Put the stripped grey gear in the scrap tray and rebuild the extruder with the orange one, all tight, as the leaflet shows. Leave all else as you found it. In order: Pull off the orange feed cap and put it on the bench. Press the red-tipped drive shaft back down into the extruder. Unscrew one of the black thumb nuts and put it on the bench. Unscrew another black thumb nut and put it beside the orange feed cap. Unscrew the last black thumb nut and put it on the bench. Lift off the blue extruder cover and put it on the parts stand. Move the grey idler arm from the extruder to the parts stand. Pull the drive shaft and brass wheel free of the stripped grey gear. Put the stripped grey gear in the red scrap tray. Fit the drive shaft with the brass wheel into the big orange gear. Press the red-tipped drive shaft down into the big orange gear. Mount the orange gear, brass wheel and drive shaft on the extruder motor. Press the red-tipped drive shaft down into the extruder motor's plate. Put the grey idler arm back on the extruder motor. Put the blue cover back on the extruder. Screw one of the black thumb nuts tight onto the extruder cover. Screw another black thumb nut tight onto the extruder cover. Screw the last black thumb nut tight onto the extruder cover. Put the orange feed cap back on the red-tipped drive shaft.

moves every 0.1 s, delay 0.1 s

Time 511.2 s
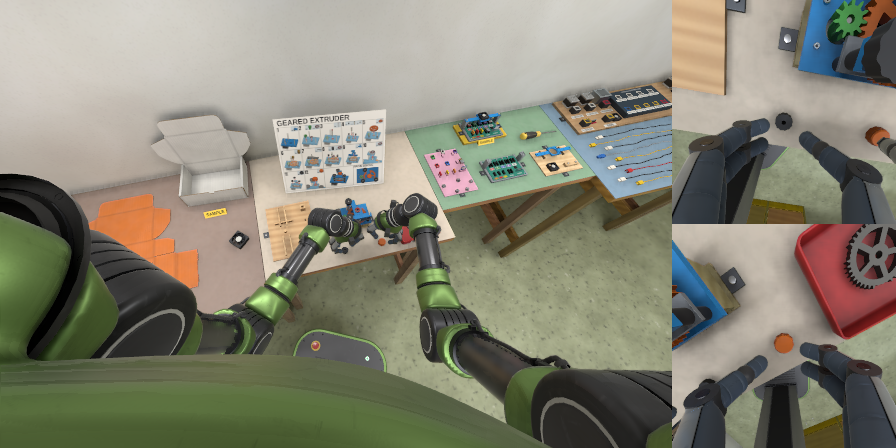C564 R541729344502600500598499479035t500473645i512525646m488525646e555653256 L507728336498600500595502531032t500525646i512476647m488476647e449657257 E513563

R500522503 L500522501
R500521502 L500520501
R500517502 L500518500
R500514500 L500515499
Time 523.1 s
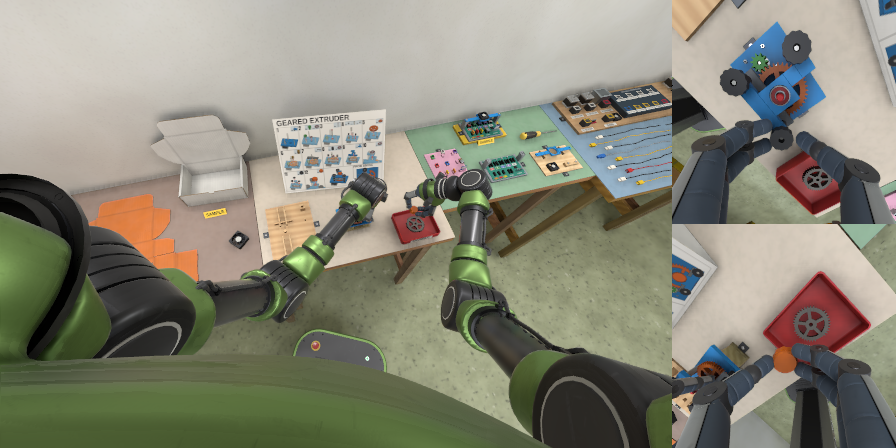C564 R566710362482598510587521456019t500481645i512517646m488518646e566647267 L528714362499600499550501587026t500522645i512479646m488479646e467651278 E513563

hold
L499499499500494500500
L499499499500476500500i500499500
L499499499500456500500
L499498499500441500500
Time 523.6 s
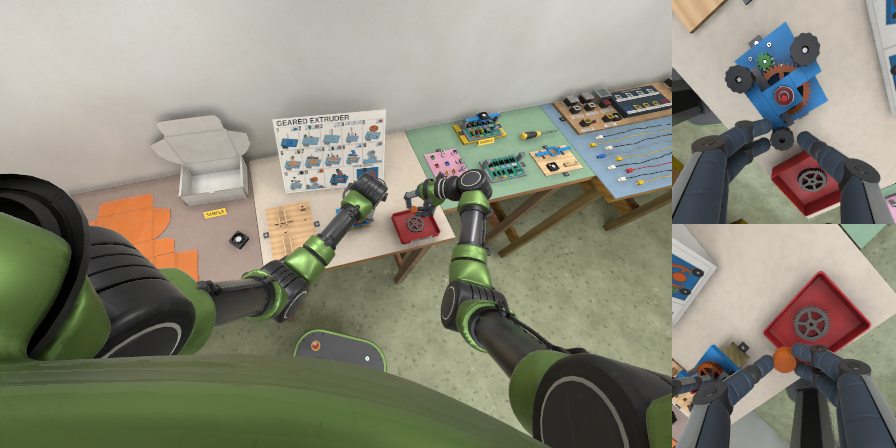C564 R566710362482598510587521456019t500481645i512517646m488518646e566647267 L528714361499600498530502595028t500523645i512478646m488478646e468651278 E513563

L499498500501434500500
L499498500501431500500
L499498500501429500500
L499498500501429500500
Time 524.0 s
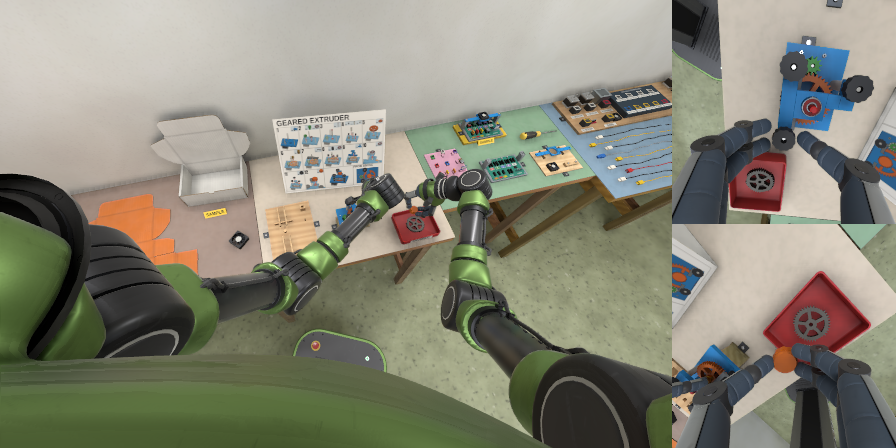C564 R566710362482598510587521456019t500481645i512517646m488518646e566647267 L527714361501600498465502594028t500523645i512478646m488478646e473648282 E513563

L499498500501429501500
L499498499500430501500
L498498499500430501500
L498499498500430501500
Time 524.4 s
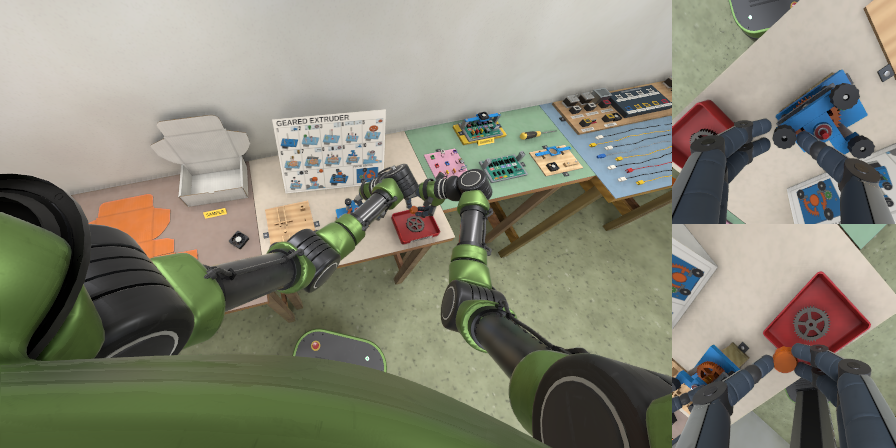C564 R566710362482598510587521456019t500481645i512517646m488518646e566647267 L528713361502600500405502531027t500522645i512478646m488478646e486637294 E513563

L498499498500429501500
L498499498499429500500
L497498498499429500500
L497498497499430500500
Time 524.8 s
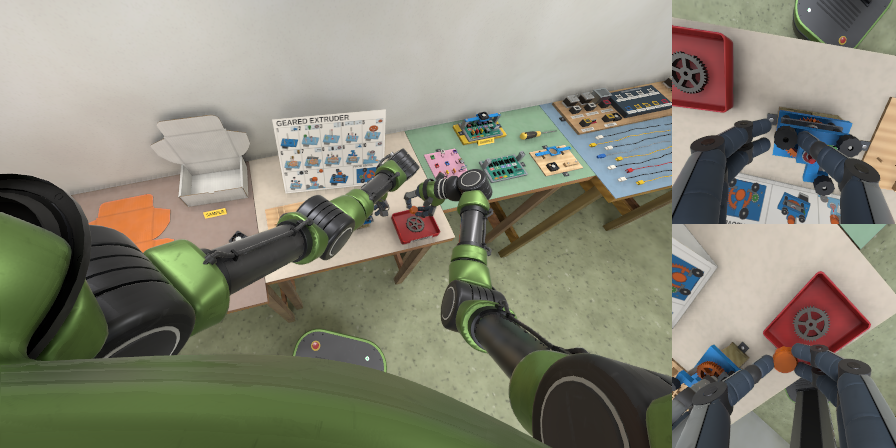C564 R566710362482598510587521456019t500481645i512517646m488518646e566647267 L528714361501600501412501452027t500523645i512478646m488478646e491624307 E513563

L498498497500430500500
L498498497500430500500t500501500
L499498498500429500500
L499498498499429499500
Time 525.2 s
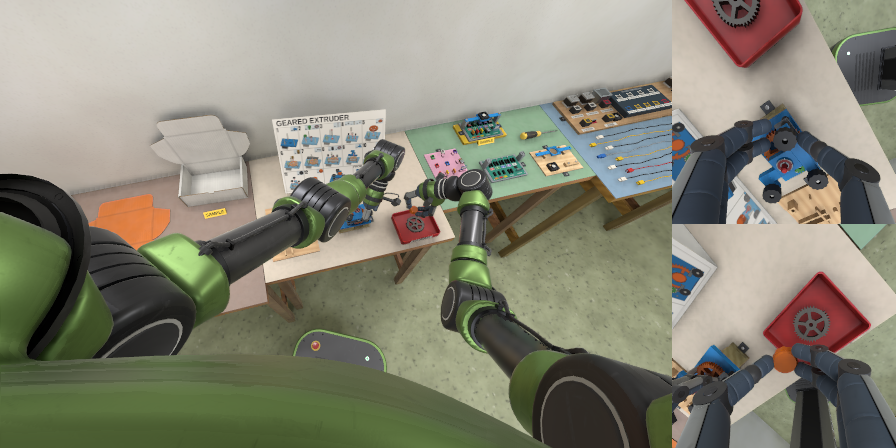C564 R566710362482598510587521456019t500481645i512517646m488518646e566647266 L528713361500600502463502407028t500523645i512478646m488478646e489622311 E513563

L499498498499429499500
L499498498500430499500
L499499498500430499500
L499499498500430499500
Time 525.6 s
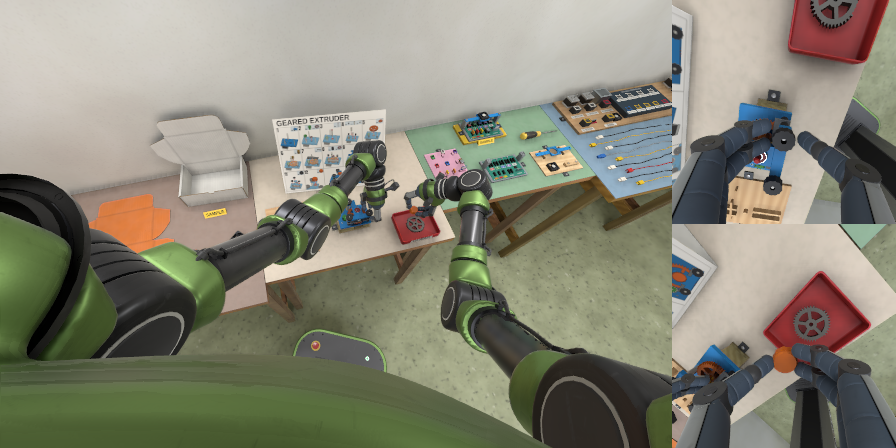C564 R566710362482598510587521456019t500481645i512517646m488518646e566647266 L528713361499600502550502414028t500524645i512478646m488478646e477636303 E513563

L499499498500429499500
L500499499500429499500
L500499499500430499500
L500499499500430499500
